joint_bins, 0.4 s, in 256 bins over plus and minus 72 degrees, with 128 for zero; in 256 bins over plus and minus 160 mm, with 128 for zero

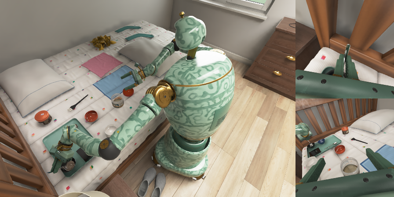R joints 105 6 -107 105 9 -37 -80, 502 213 211, 35 88 -32, 93 -37 0, 110. L joints -21 73 25 81 56 -99 -42, 301 804 99, -30 75 -60, 93 37 0, 7. Torso joints 125. Base. Camera -158 587 923, 48 -44 -76, -65 -76 2

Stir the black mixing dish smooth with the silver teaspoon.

128 128 128 128 128 128 128 255 123 120 142 132 133 125 121 0 128 128 128 128
